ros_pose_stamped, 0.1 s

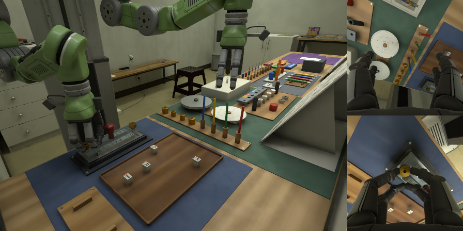R 376 -58 862, 0 0 -100, -86 51 0, 18, tips 18 -17 147, 18 17 146, -18 6 142, -18 -5 142. L 466 364 995, 0 0 -100, 57 -82 0, 126, tips 18 74 147, 18 -74 147, -18 -74 147, -18 74 147. Base. Camera 883 -100 1172, -76 46 -45, 53 85 -3
right_pose: {position: {x: 0.3757, y: -0.0581, z: 0.8622}, orientation: {x: 0.496, y: -0.868, z: 0.000, w: 0.000}}
right_gripper: {position: 0.0181}
right_thumb: {thumb_x: 0.0180, thumb_y: -0.0171, thumb_z: 0.1467}
right_index: {index_x: 0.0184, index_y: 0.0171, index_z: 0.1465}
right_middle: {middle_x: -0.0184, middle_y: 0.0058, middle_z: 0.1421}
right_ring: {ring_x: -0.0184, ring_y: -0.0051, ring_z: 0.1421}
left_pose: {position: {x: 0.4662, y: 0.3645, z: 0.9952}, orientation: {x: -0.954, y: -0.301, z: 0.000, w: 0.001}}
left_gripper: {position: 0.1261}
left_thumb: {thumb_x: 0.0184, thumb_y: 0.0740, thumb_z: 0.1466}
left_index: {index_x: 0.0184, index_y: -0.0741, index_z: 0.1465}
left_middle: {middle_x: -0.0184, middle_y: -0.0741, middle_z: 0.1465}
left_ring: {ring_x: -0.0184, ring_y: 0.0741, ring_z: 0.1465}
base: {forward: 0.0000, left: 0.0000, turn_left: 0.000}

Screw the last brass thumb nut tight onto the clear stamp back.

right_pose: {position: {x: 0.3813, y: -0.0648, z: 0.8623}, orientation: {x: 0.250, y: -0.968, z: -0.001, w: 0.001}}
right_gripper: {position: 0.0031}
right_thumb: {thumb_x: 0.0180, thumb_y: -0.0015, thumb_z: 0.1402}
right_index: {index_x: 0.0184, index_y: -0.0039, index_z: 0.1380}
right_middle: {middle_x: -0.0184, middle_y: -0.0022, middle_z: 0.1386}
right_ring: {ring_x: -0.0184, ring_y: 0.0029, ring_z: 0.1387}
left_pose: {position: {x: 0.4657, y: 0.3643, z: 0.9955}, orientation: {x: -0.954, y: -0.301, z: 0.000, w: 0.001}}
base: {forward: 0.0000, left: 0.0001, turn_left: 0.000}
